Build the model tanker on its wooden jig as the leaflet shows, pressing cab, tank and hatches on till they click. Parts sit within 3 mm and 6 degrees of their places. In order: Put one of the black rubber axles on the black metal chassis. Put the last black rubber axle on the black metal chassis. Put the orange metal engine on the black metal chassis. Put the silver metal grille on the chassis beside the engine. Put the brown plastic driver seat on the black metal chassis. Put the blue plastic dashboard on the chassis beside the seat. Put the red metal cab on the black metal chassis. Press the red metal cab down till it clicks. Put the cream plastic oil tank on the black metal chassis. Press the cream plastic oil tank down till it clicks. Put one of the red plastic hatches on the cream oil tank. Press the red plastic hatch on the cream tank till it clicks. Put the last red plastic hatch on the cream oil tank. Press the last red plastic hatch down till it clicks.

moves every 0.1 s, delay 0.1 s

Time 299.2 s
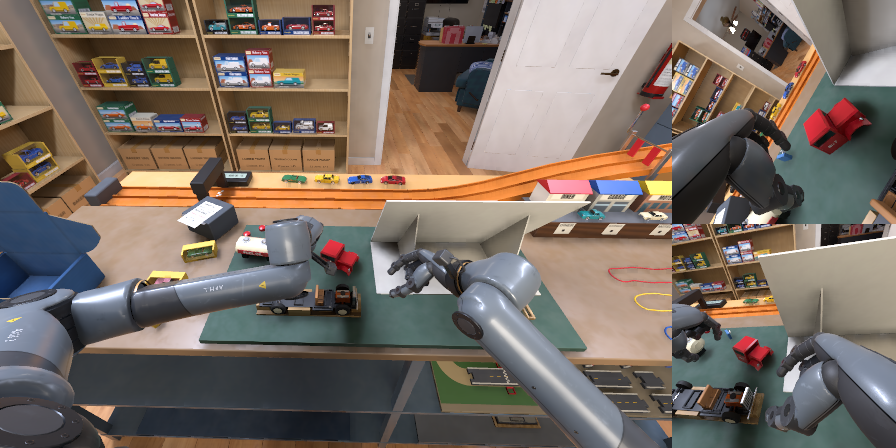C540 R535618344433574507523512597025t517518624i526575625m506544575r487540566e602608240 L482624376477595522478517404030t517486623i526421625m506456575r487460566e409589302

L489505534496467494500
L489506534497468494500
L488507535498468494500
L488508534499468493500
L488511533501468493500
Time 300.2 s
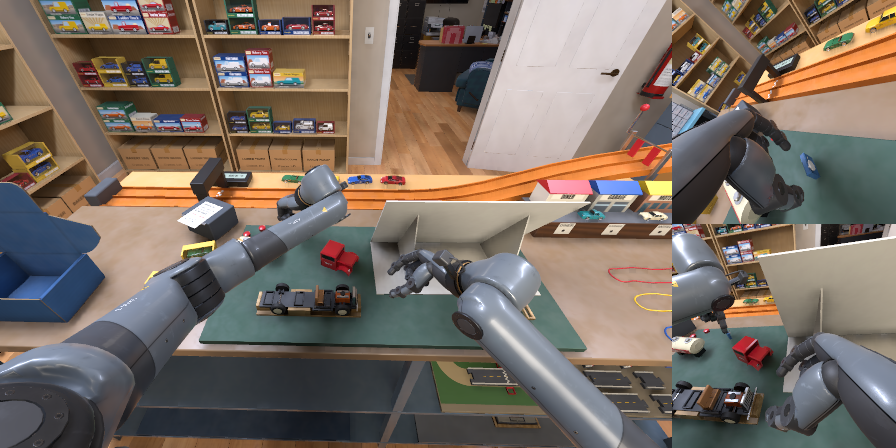C540 R535618344433574506523512597025t517518624i526575625m506544575r487540566e602608239 L472633408492600496576504435030t517486623i526421625m506456575r487460566e445590317

L498504503501497500500
hold
hold
L500503500
L500506501t500497500i500503500
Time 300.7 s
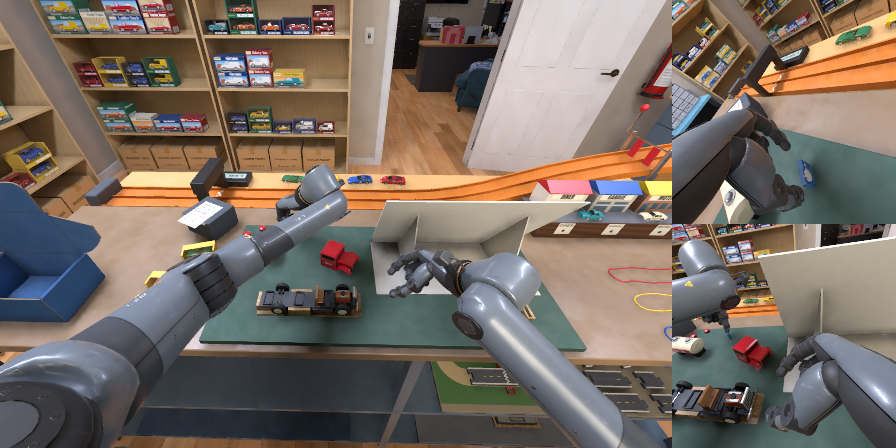C540 R535618344433574506523512597025t517518624i526575625m506544575r487540566e602608240 L471635410493600497580504440030t517486623i526421625m506456575r487460566e448589318

L501511500t500495500i500504500m500500499
L501513500t500498500i500502500m500499500
L500514500m500500501
L499511500500500499500m500500501
L500507500
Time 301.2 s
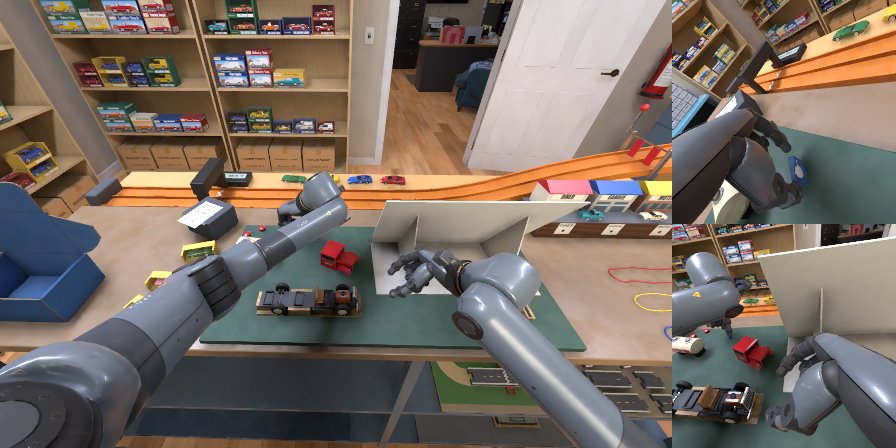C540 R535618344433574506523512597025t517518624i526575625m506544575r487540566e602608240 L471641410493600497580504440026t517483623i526424625m506456575r487460566e450591317

L500504500
hold
hold
Lt500497500i500503500
Lt500495500i500505500
Li500505500
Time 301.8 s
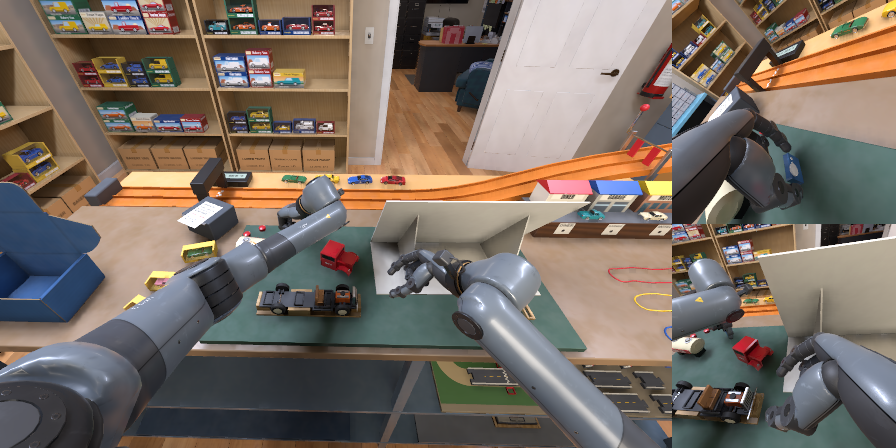C540 R535618344433574506523512597025t517518624i526575625m506544575r487540566e602608240 L471643410494600497580503440026t517483623i526425625m506456575r487460566e450591317

Lt500496500i500505500
Lt500497500i500505500
Lt500497500i500506500
Lt500499500i500503499m500500499
Lt501494499i500506498m500500497r500500498
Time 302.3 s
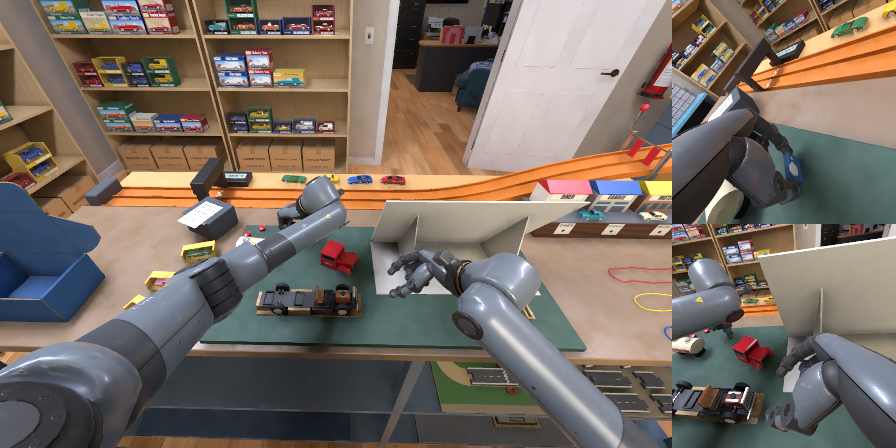C540 R535618344433574506523512597025t517518624i526575625m506544575r487540566e602608240 L471643410494600497580503440018t517478624i525432626m506456575r487460566e450591317

Lr500500497
Lt501492499i500506499m500500497r500500497
Lm500500497r500500497
Lm500500497r500500497
Lt501494499i500507498m500500497r500500497
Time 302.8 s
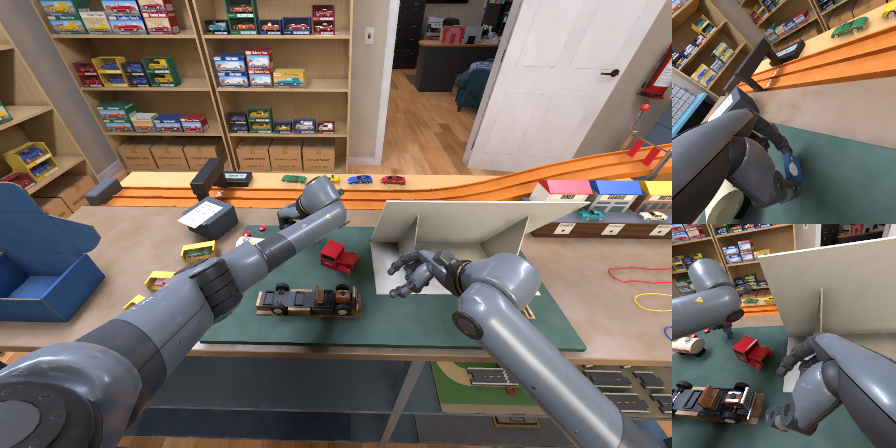C540 R535618344433574506523512597025t517518624i526575625m506544575r487540566e602608240 L471643410494600497580503440017t517477623i525432625m506456570r487460562e450591317

hold
L500498499m500500497r500499498e495498501
L501494499500502500500
L501486497500507500500
L503479493500512500500
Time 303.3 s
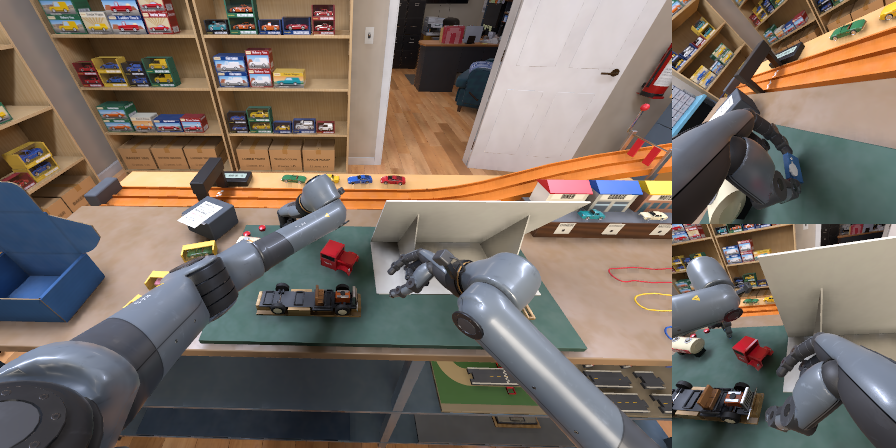C540 R535618344433574506523512597025t517518624i526575625m506544575r487540566e602608240 L471641410494600497578503438017t517478624i525432625m506456566r487459559e448590317

L504473489500520500500
L506471485500527500500
L507474482500531500500
L508478481500533500500e460497487
L508481482499534499500e462493487
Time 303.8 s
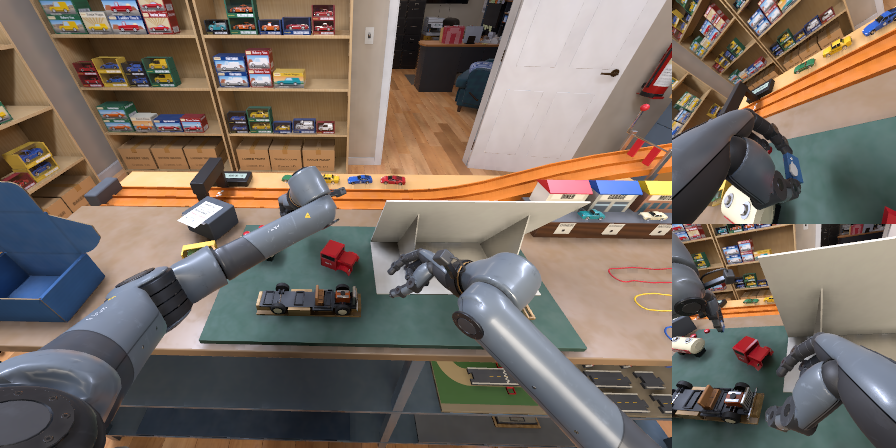C540 R535618344433574506522512597025t517518624i526575625m506544575r487540566e602608240 L475626402492600502537504407017t517478624i525432625m506456566r487459559e426591311

L508485482499535499500e465492487
L508487482499535500500
L509488481499534500500m500499499r500499499
L509490481500534499500
L508492482500535499500
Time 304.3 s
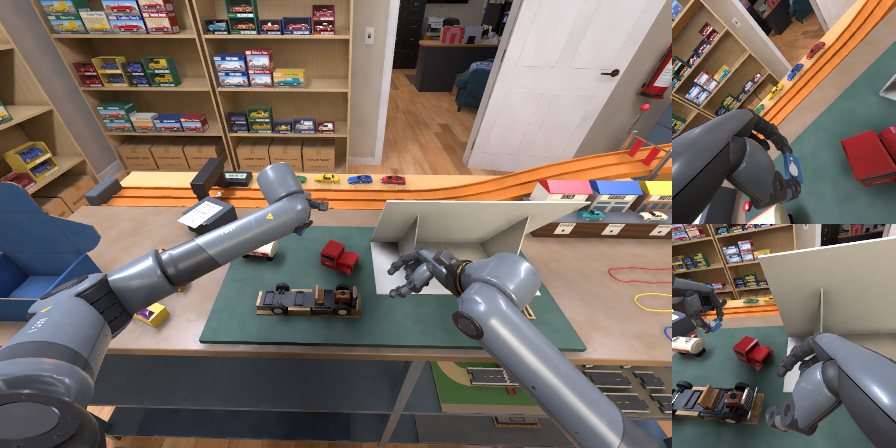C540 R535618344433574506522512597025t517518624i526575625m506544575r487540566e602608240 L480619391494600505474504404017t517478624i525432625m506455565r487458558e410587304

L507492482499535499500
L508493482499534499500
L508495482499534499500
L508496482499534499500
L508496482499535499500
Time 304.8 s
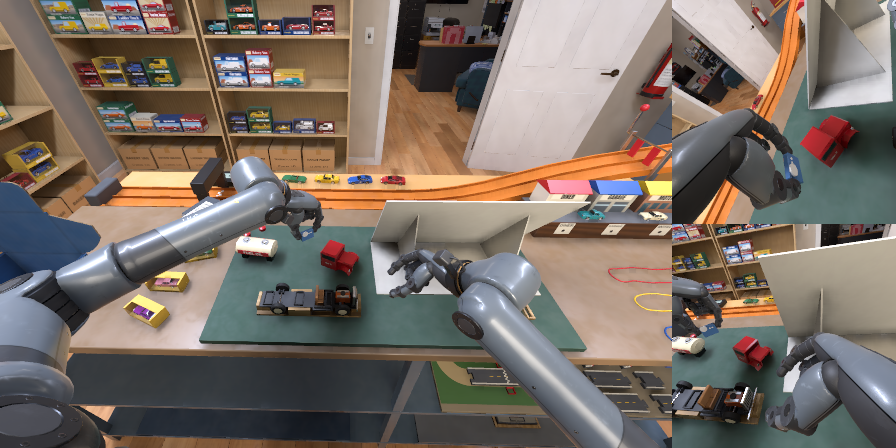C540 R535618344433574506522512597025t517518624i526575625m506544575r487540566e602608240 L484616381498600507421503439017t517478624i525432625m506455565r487458558e402580301

L508497483499535499500
L508498483499534500500
L508500482499534500500
L509500482499535499500
L508502482499535499500
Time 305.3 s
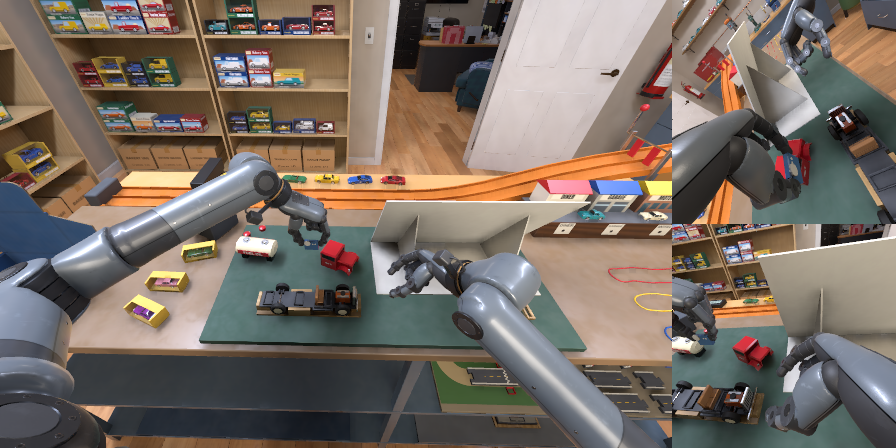C540 R535618344433574506523512597025t517518624i526575625m506544575r487540566e602608240 L488616371503600507400503499017t517478624i525432625m506455565r487458558e404578304

L508503482499534500500
L508505482499534500500
L509506482500534500500
L509507482500534500500
L509509482500535500500
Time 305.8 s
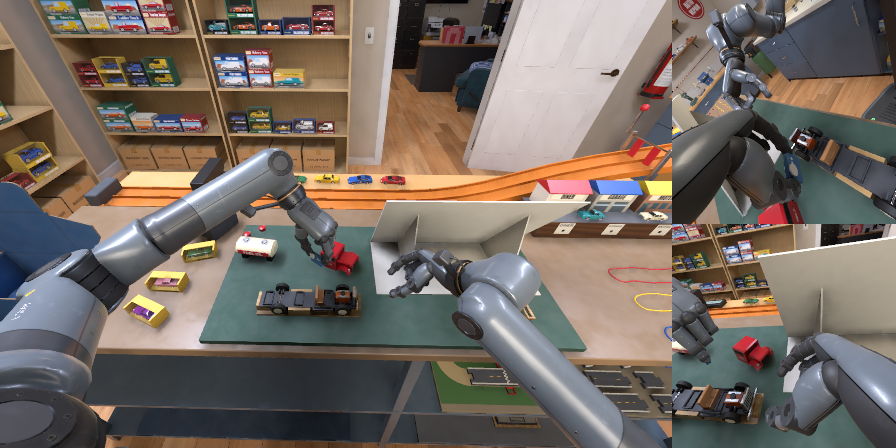C540 R535618344433574506523512597025t517518624i526575625m506544575r487540566e602608240 L493619361506600504420503560017t517478624i525432625m506455565r487458558e414580311

L509512482500535501500
L508516482500533501500
L508519483500532500500e521502509
L507520486500527500500e517499508
L506518489500521500500e513495508
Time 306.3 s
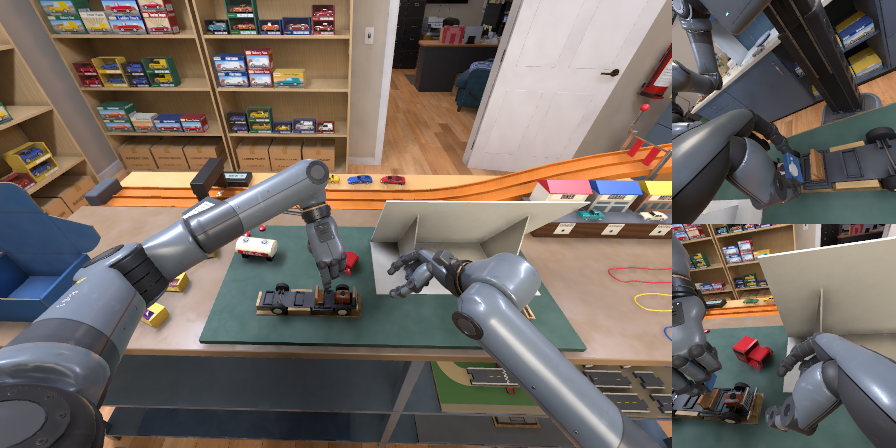C540 R535618344433574506523512597025t517518624i526575625m506544575r487540566e602608240 L497628352507600500468502595017t517478624i525432625m506455565r487458558e426582316

L503514492500514500500e508496505
L501509496500507500500
hold
L500501499
L500500500500500500500
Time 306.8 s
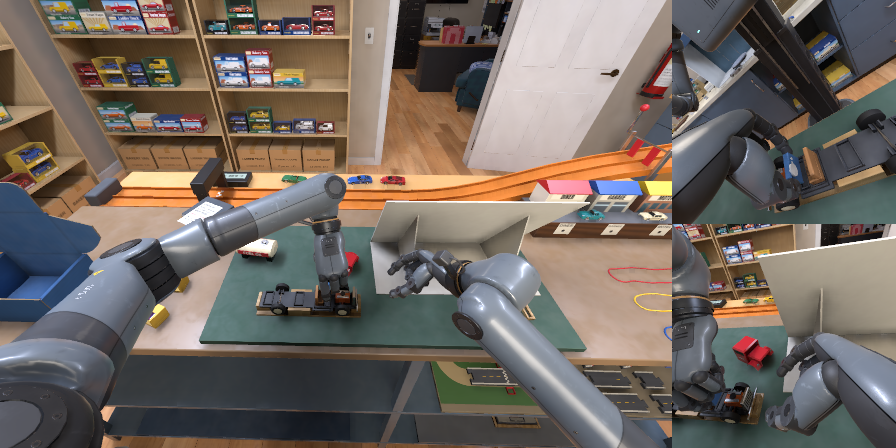C540 R535619344433574506523512597025t517518624i526575625m506544575r487540566e602608240 L498632349507600499481502598017t517478624i525432625m506455565r487458558e428581317

hold
hold
L501500500501500501500
L501501499502499501500
L501503499
L500504500501499500500
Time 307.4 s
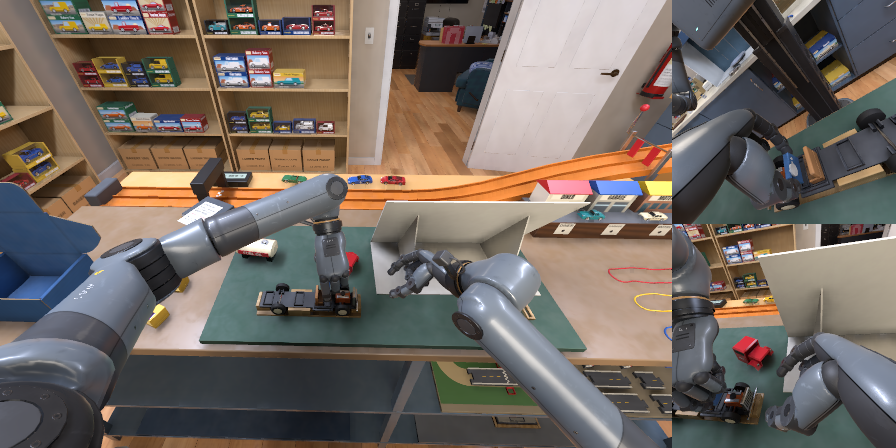C540 R535619344433574506523512597025t517518624i526575625m506544575r487540566e602608240 L498633349506600501481500598017t517478624i525432625m506455565r487458558e428581317

L500505500
L500505500
L500506499
L500506499
L500504500
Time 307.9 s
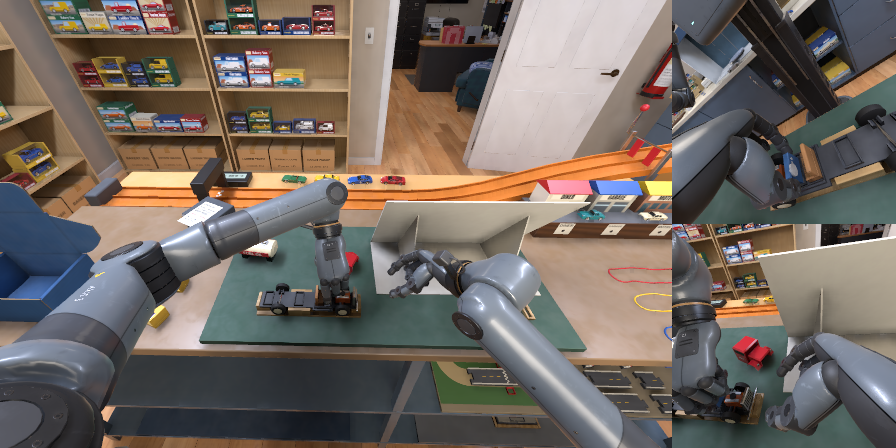C540 R535619344433574506523512597025t517518624i526575625m506544575r487540566e602608239 L498635349506600501480500598017t517478624i525432625m506455565r487458558e428582317

L500502500
L500502500
hold
hold
hold
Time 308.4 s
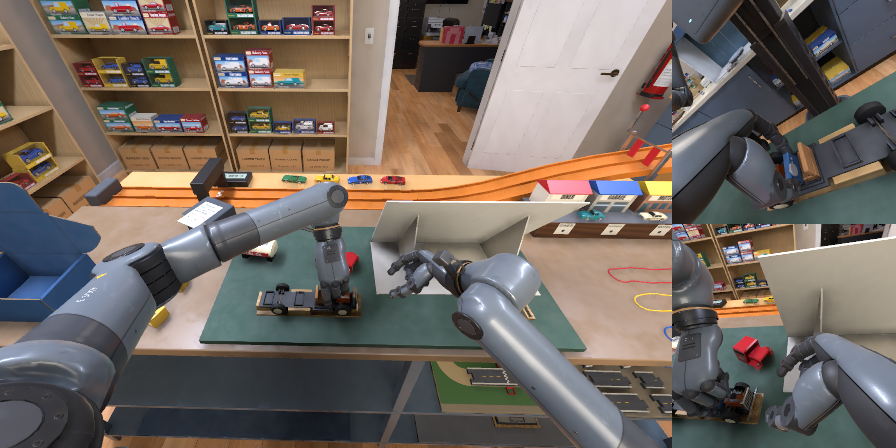C540 R535619344433574506523512597025t517518624i526575625m506544575r487540566e602608239 L498637349506600501480500598017t517477623i525432625m506455565r487458558e428583317

Lt501495499i500505499
Lt500498500i500502500
Lt500501500i500499500
Lt500501500i500499500
Lt500502500i500498500
Lt500502500i500498500
Lt500504500i500495500m500500501r500501501
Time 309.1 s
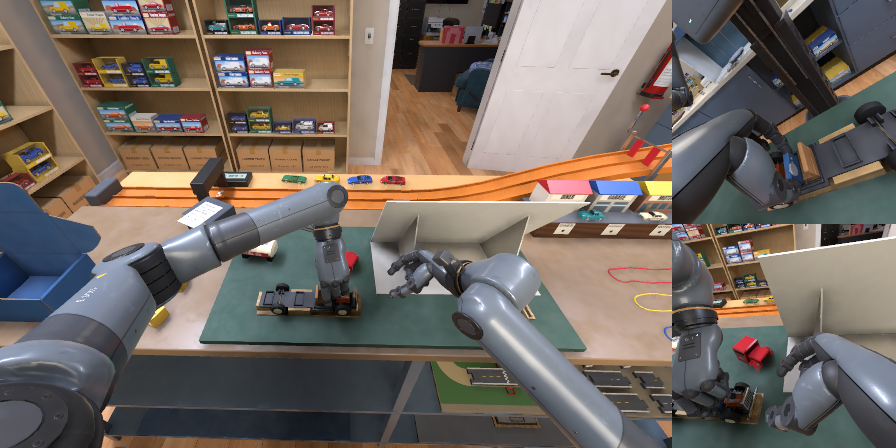C540 R535618344433574506523512597025t517518624i526575625m506544575r487540566e602608240 L498637349506600501480500598020t516479624i526430625m506455565r487458558e428583317

Lm500501505r500501504
Lm500501507r500501505
Lm500501507r500501505
Li500499500r500501504
L500497500r500501503
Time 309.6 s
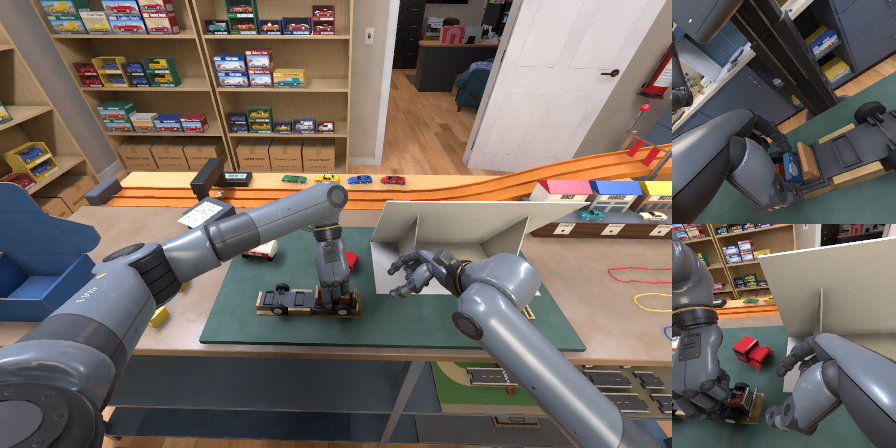C540 R535618344433574506523512597025t517518624i526575625m506544575r487540566e602608240 L498637349506600501480500598025t516483624i526425625m506457573r487459564e428583317

L500494501m500500501r500500502
L499488503501498498500
L499484506501495497500t500503500i500497500
L499482513502489493500t501508500i501492500
L499482521503482489500t501510500i501490500
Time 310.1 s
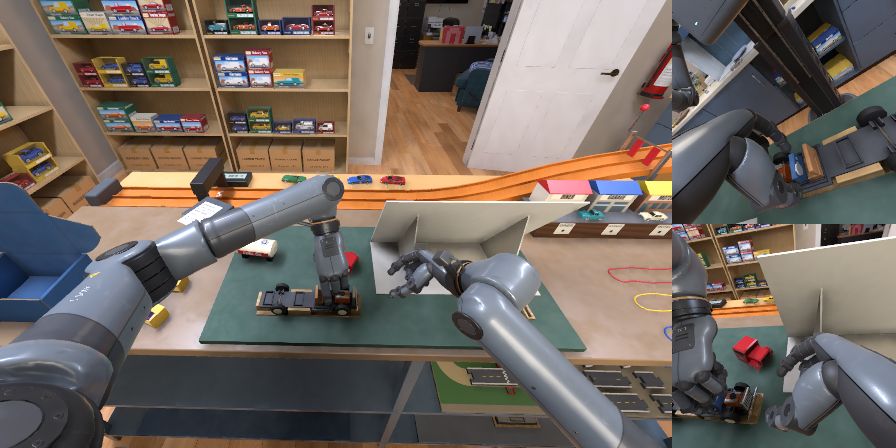C540 R535619344433574506522512597025t517518624i526575625m506544575r487540566e602608240 L498632351509600503477500597027t516483624i526424625m506457574r487460566e426581317

L499486527505476486500
L499491532506473484500t500504500
L499495534508471484500e476505484
L500498534509471484500e476507481
L500502533511471484500
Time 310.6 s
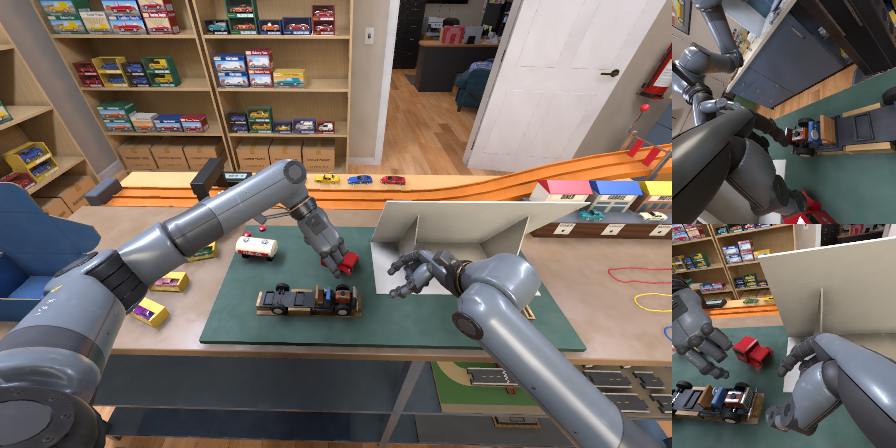C540 R535618344433574506523512597025t517518624i526575625m506544575r487540566e602608239 L499625368530592524433503574042t517494624i527414625m506457574r487460566e414583309

L501505532512471485500
L501507528511475488500
L501508524510479490500
L502507516508485493500
L502505509505492496500
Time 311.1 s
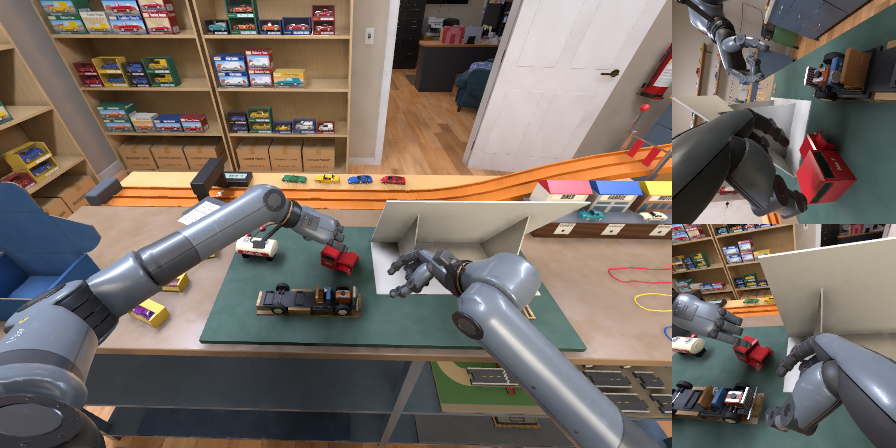C540 R535618344433574506523512597025t517518624i526575625m506544575r487540566e602608240 L499627385532578554408511539042t517494624i527414625m506457574r487460566e408590300

L501503503503497498500
hold
hold
hold
L501503500500499501500
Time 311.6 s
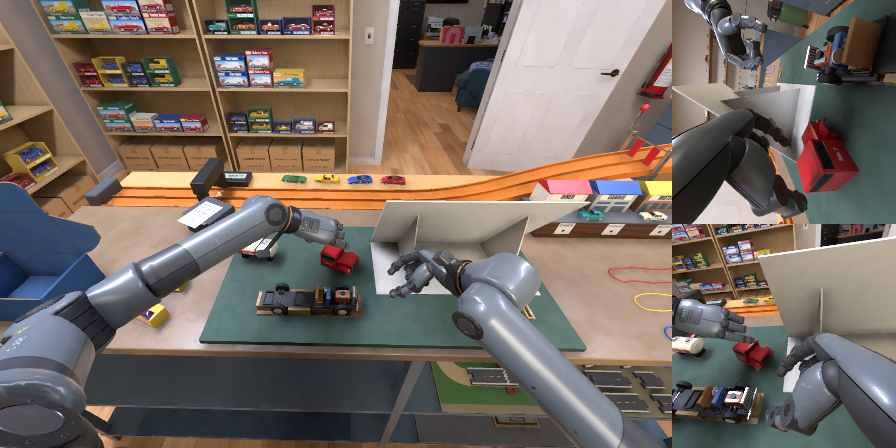C540 R535618344433574506523512597025t517518624i526575625m506544575r487540566e602608240 L499628386532575558407512535042t517494624i527414625m506457574r487460566e408591299

L502506501t500497500i500503500
L502510500i500502500
L501514500t500492500i499507500m500500499r500500499
L501514500t500501500i500501500m500500501r500500501
L500511500t500495500i500506500m500500499r500500499
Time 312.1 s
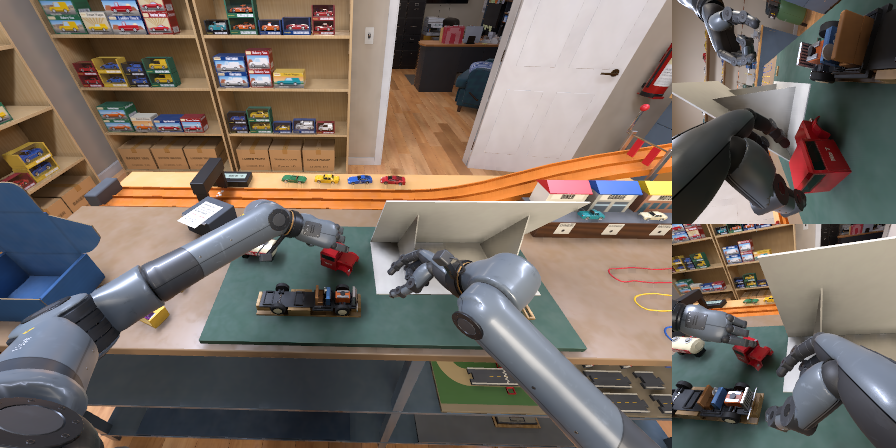C540 R535618344433574506523512597025t517518624i526575625m506544575r487540566e602608240 L500633386530575558407511534034t517489624i527419625m506457574r487460566e409593299

L500507500500499500500t500501500i500499500m500500501r500500501
L500504499
hold
hold
L500500500t500498500i500503500
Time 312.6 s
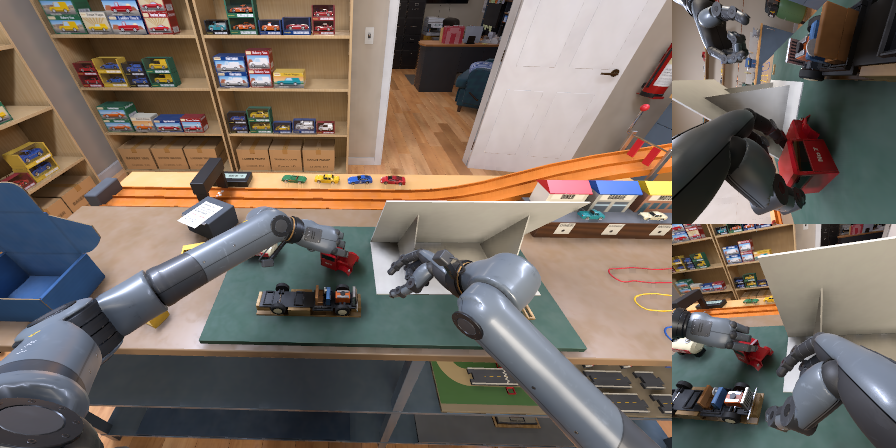C540 R535618344433574506523512597025t517518624i526575625m506544575r487540566e602608240 L500636386530575559406511533035t517489624i527418625m506457575r487460567e410594299

Lt500496500i500505500
Lt500496500
Lt500496500i500505500
Lt500497500i500505500
Lt500496500i500505500
Lt500497500
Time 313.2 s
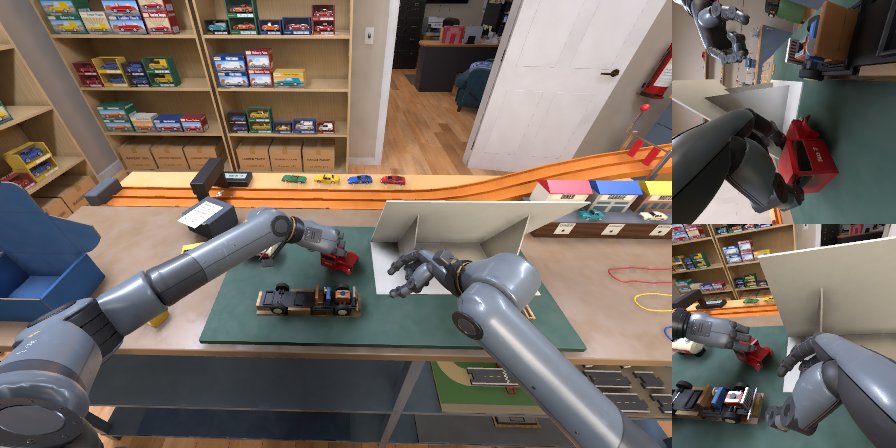C540 R535618344433574506523512597025t517518624i526575625m506544575r487540566e602608240 L500636386530575559406511533028t517485624i526425625m506457575r487460567e410594299

Lt500491499i499508498m500500498r500500497
Lt501485498i499514497m500500497
Lt502484497i499514496m500500497r500500497
Lt502483497i499516496m500500497r500500497
Lm500500497r500500497
Lm500500497r500500497
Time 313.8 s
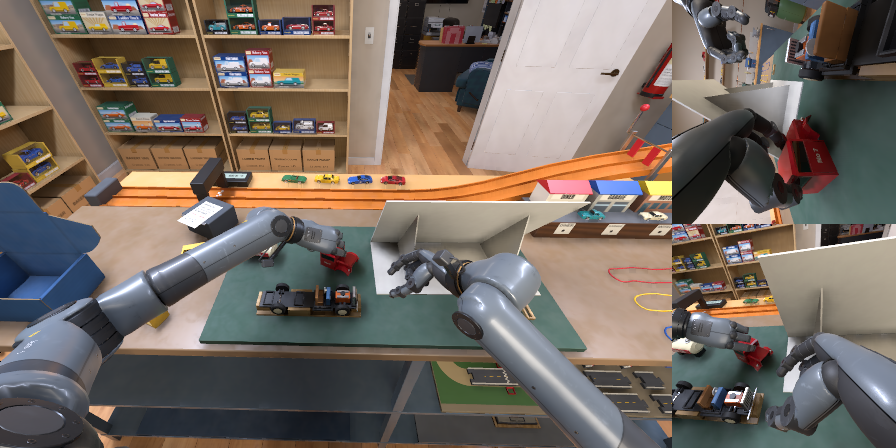C540 R535618344433574506523512597025t517518624i526575625m506544575r487540566e602608240 L500636386530575559406511533025t516483623i526427625m506457571r487459563e410594299

Lm500500497r500500497
hold
Lt504483498m500500497r500499497
L500497500
L500494499m500500497
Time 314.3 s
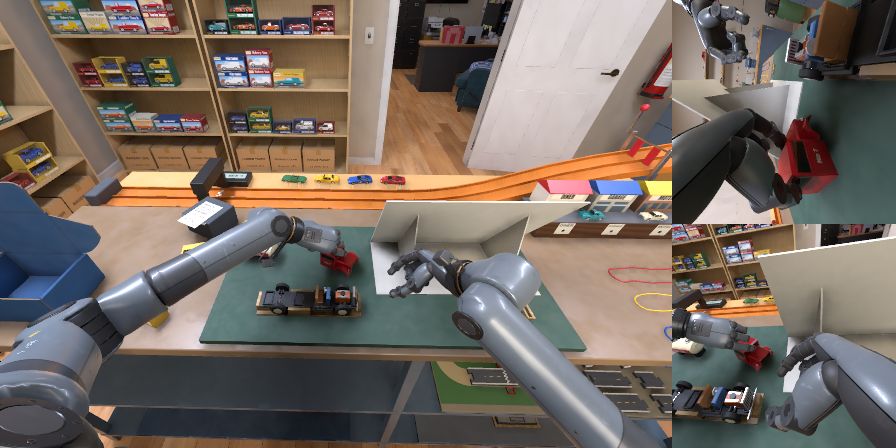C540 R535618344433574506523512597025t517518624i526575625m506544575r487540566e602608240 L500636386530575558406511533025t516484624i526427625m506456566r487459558e410594299

L500486495500498500500t503483497m500499498r500499499
L498478489500496500500
L496468479500493500500
L496464469500490500500
L495467459500486499500
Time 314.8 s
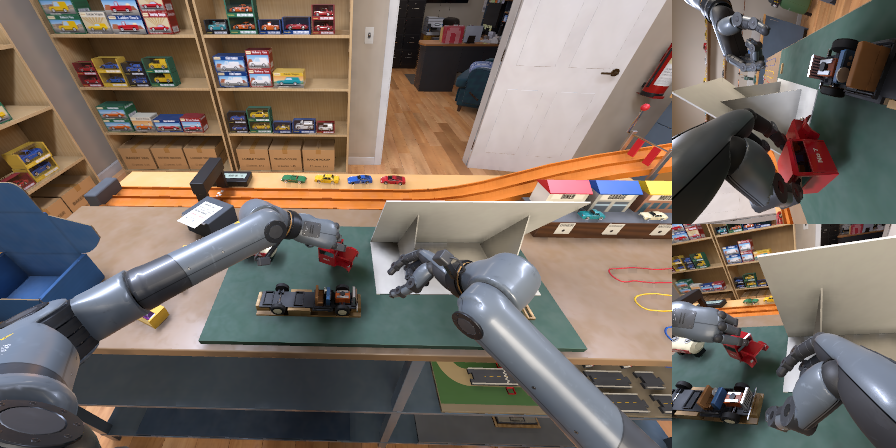C540 R535618344433574506522512597025t517518624i526575625m506544575r487540566e602608239 L498623378524576561403511524026t516483624i526427625m506456564r486458557e401589294

L495473452499484498500
L495484450499483498500
L495494453500483499500
L496503462500486499500
L496508473500489499500
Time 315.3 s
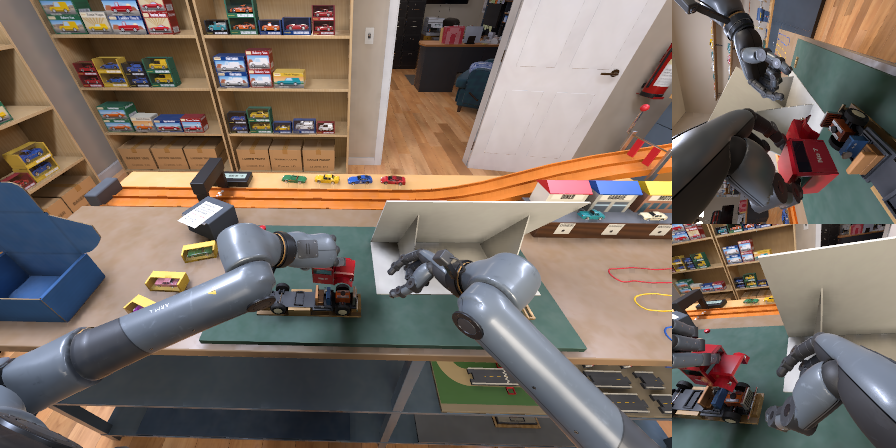C540 R535618344433574506522512597025t517518624i526575625m506544575r487540566e602608240 L495616354507575565401514495026t516483624i526427625m506456564r486458557e395598274

L498509484499493500500
L499507492
L500504497500499500500
hold
hold
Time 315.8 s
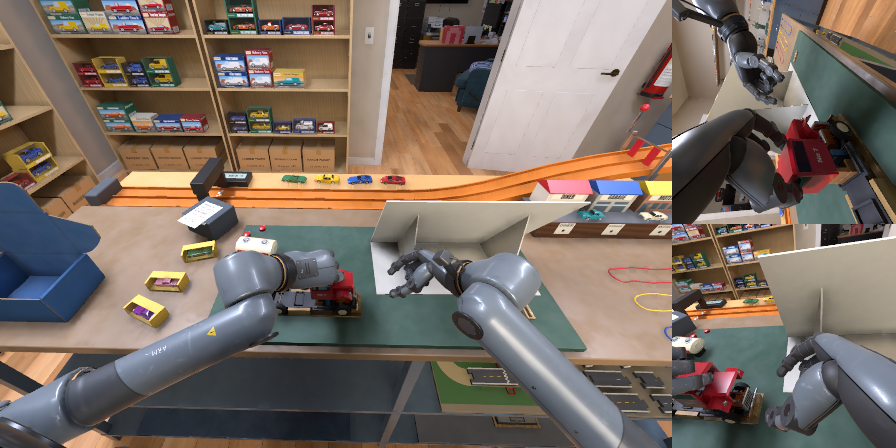C540 R535618344433574506523512597025t517518624i526575625m506544575r487540566e602608239 L494619349503576565402515488026t516483624i526427625m506456564r486458557e397602268

hold
L500501500500501501500
L501502500
L501506500499500501500
L501510500499500501500
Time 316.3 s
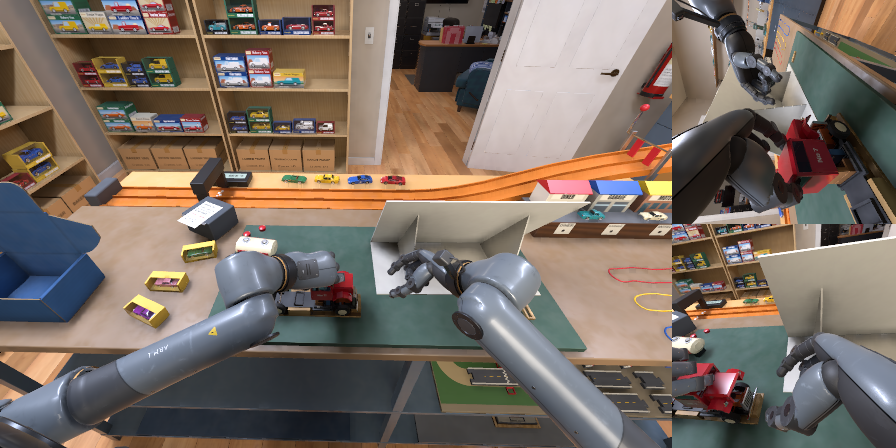C540 R535618344433574506523512597025t517518624i526575625m506544575r487540566e602608239 L494621349503576565401513489026t516483624i526427625m506456564r486458557e397602268

L500513500
L500514500
L500512499e504506492
L500510499e503506493
L500507499
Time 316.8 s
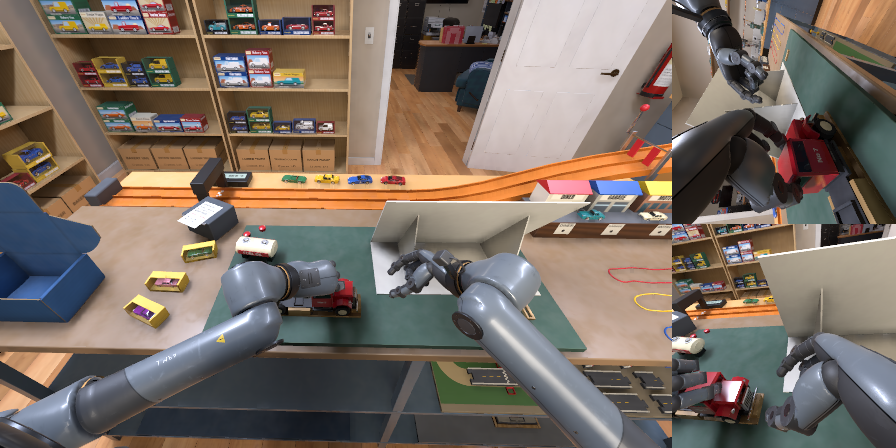C540 R535619344433574506523512597025t517518624i526575625m506544575r487540566e602608239 L495627349502576565401513489026t516483624i526427625m506456564r486458557e398604266

L500505500
L500504500
L500503500
hold
hold
Lt501492499i499508499
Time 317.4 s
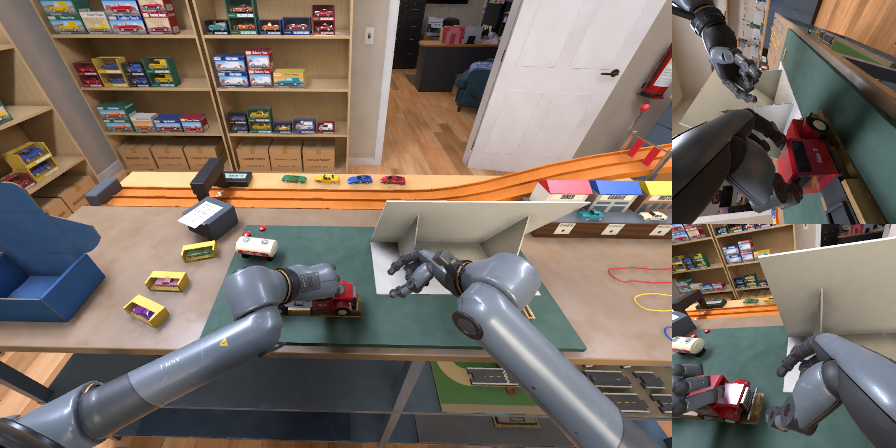C540 R535618344433574506523512597025t517518624i526575625m506544575r487540566e602608240 L495629349503576565401513489028t516485624i526425625m506456564r486458557e399605265

Lt501500500i500501500
Lt500501500i500499500
Lt500501500i500498500
L500501500t500502500i500498500
Lt500503500i500497500
Lt501505500i501494500m500501504r500501504
L500501500t501503500i501493500m500500506r500501505
Li501493500m500500506r500501505
Li501494500m500500506r500501505
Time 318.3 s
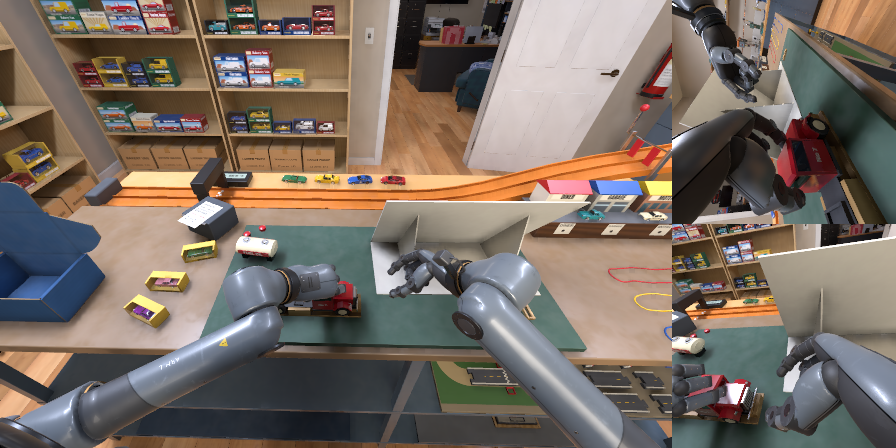C540 R535618344433574506523512597025t517518624i526575625m506544575r487540566e602608240 L495629349503576565401513489035t517490624i527420625m506456569r487459561e399605265

L500498500m500500505r500501505
L500494500t500499500
L498488502497500500500i500501500
L492484503492500500500i500503500
L486485504485500500500
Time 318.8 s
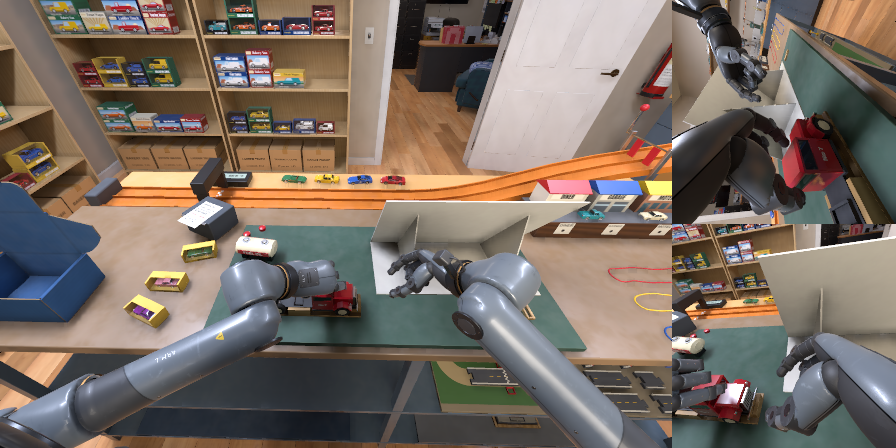C540 R535618344433574506523512597025t517518624i526575625m506544575r487540566e602608240 L493625350502580560401512488036t517489624i527417625m506456574r487460566e396602269

L480489504478500500500
L481494504479500500500
L488501502486500500500
L495506501493500501500
L499508500497500502500
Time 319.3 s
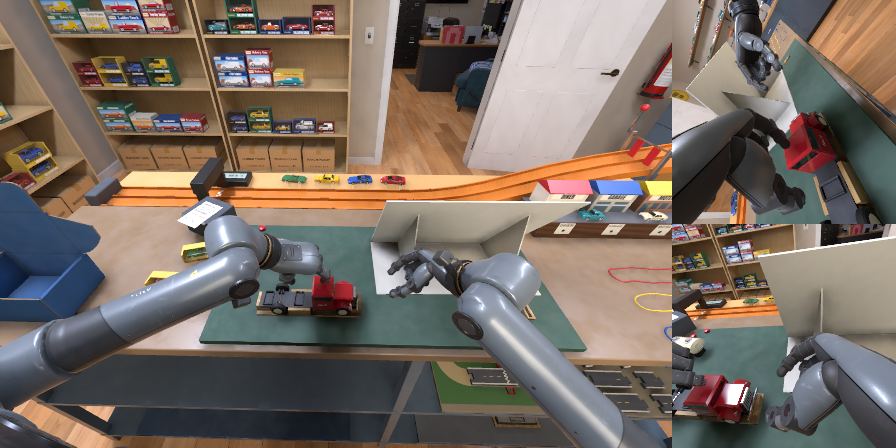C540 R535618344433574506523512597025t517518624i526575625m506544575r487540566e602608239 L485624350502594535401507485035t517489624i527418625m506456574r487460566e391590277

L500509501499500503500
L500512501500500504500
L500514502500500505500i500500501
L499516502
L498516502
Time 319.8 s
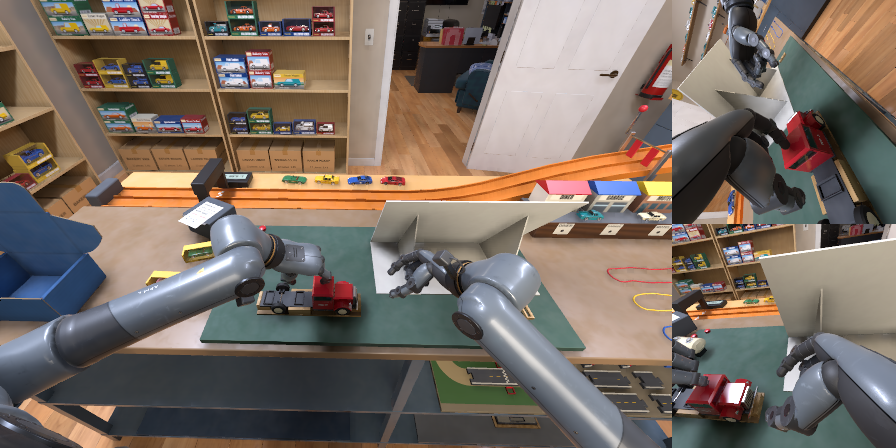C540 R535618344433574507523511597025t517518624i526575625m506544575r487540566e602608241 L486625352499593536401505486034t517489624i527421624m506456574r487460566e392591280

L497516502498499504500i500497501
hold
Li500496502
hold
L497515502i501495502
L497513502i501494501
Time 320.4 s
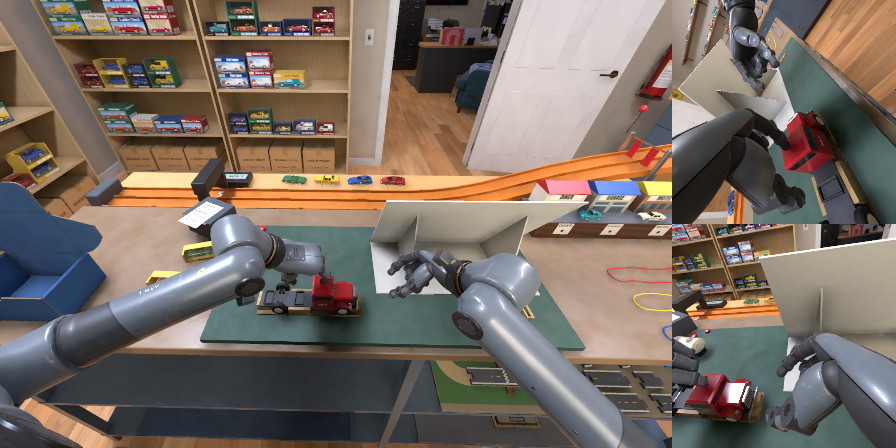C540 R535618344433574507523511597025t517518624i526575625m506544575r487540566e602608241 L486625352500593536401505486033t517489624i526421625m506456574r487460566e392590280

L497509503
L497503504499499504500i501494500
L493495508502497504500t500504500i501490500
L487486513507493502500t500510500i502485499
L481482517512489501500i501492499
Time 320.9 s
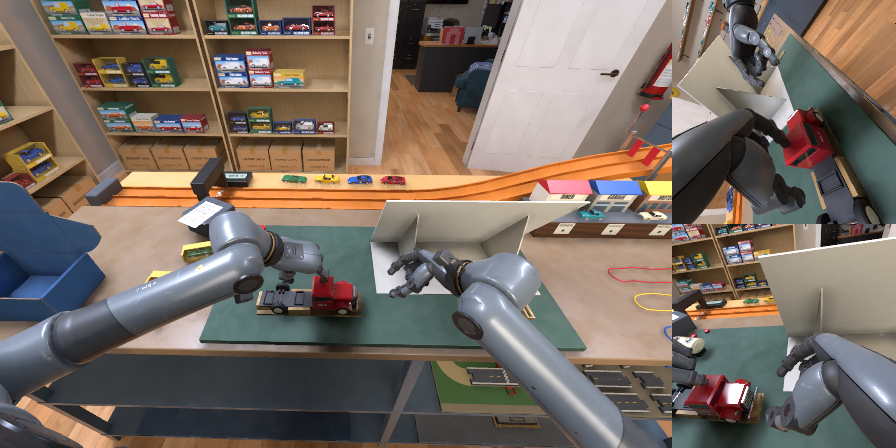C540 R535618344433574506523512597025t517518624i526575625m506544575r487540566e602608239 L484623353496593537402502483040t517491624i527412626m506456575r487460566e391589278

L474485522517484501500i500499499
L471493526519480501500e506525476
L471503528520477501500t500501500i500502500
L473510529519475501500
L474514527516473502500
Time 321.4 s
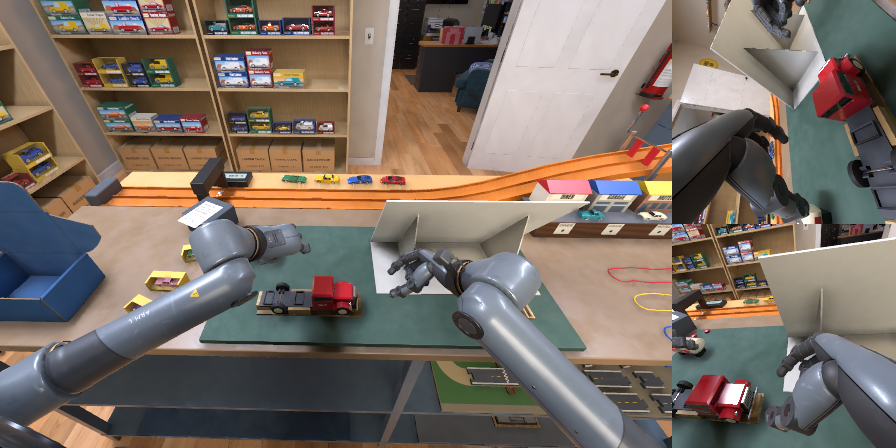C540 R535618344433574506523512597025t517518624i526575625m506544575r487540566e602608240 L469618367478577560413512452050t517499624i528408625m506456575r487460566e396602267

L474512526512471503500
L473506526507470502500
L472500527502470500500
L472496528497470497500
L476498527493471494500
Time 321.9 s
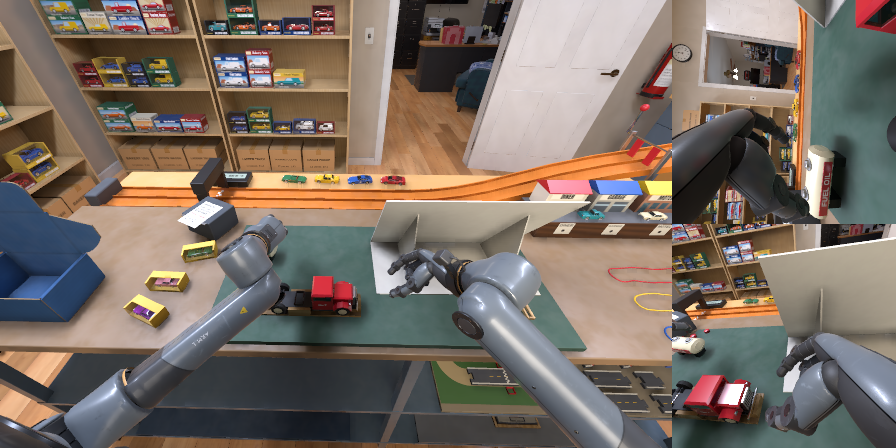C540 R535618344433574507523512597025t517518624i526575625m506544575r487540566e602608240 L453621381446569548449519416050t517499624i528409625m506456575r487460566e415615273

L482506525491473491500
L488513521492478490500
L493518515493483490500
L498517509495489492500
L500512504497494496500
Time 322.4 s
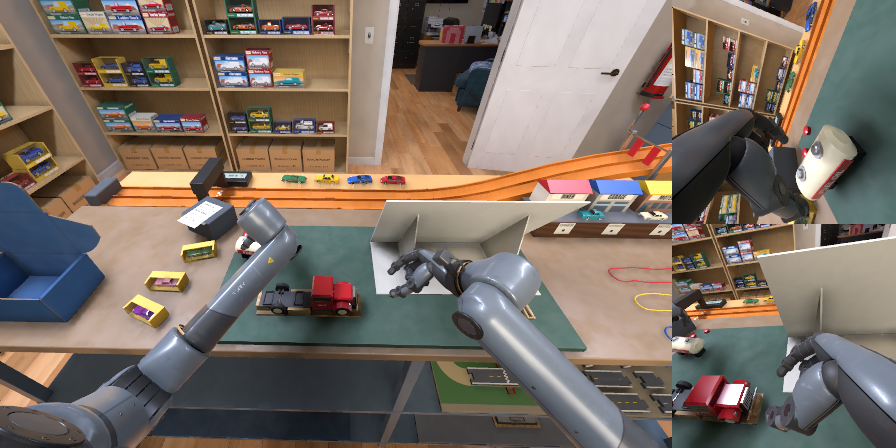C540 R535618344433574506523512597025t517518624i526575625m506544575r487540566e602608239 L445627391446583514490510401050t517499624i528409625m506456575r487460566e429616286

L501506502499497498500
hold
hold
hold
L500503499
L500506499t500498500i500504500
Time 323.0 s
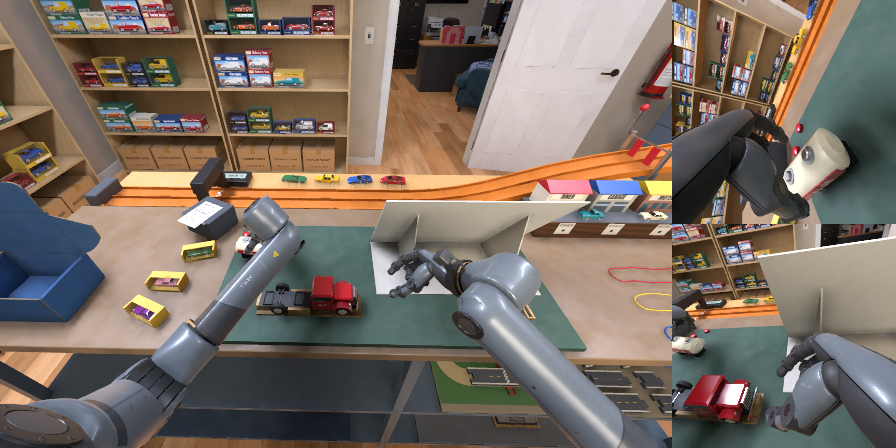C540 R535618344433574506523512597025t517518624i526575625m506544575r487540566e602608240 L445629392448585510494509401050t517499624i528409625m506456575r487460566e430616286

L501510500i500503500
L501513500501501500500t500492500i499508500m500500499r500500499
L500513500t500499500i500501500m500500501r500500501
L500511500t500494500i499506500m500500499r500500499
L500507500t500501500i500498500m500500501r500500501
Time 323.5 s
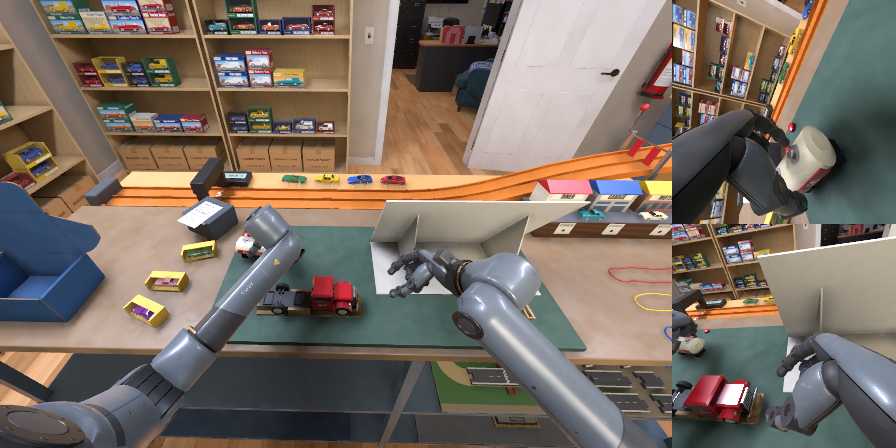C540 R535618344433574506523512597025t517518624i526575625m506544575r487540566e602608240 L445635392448585512494510401042t517494624i527414625m506456575r487460566e430617284

L500504500
L500502500
L500501499
hold
Lt500497500i500505500
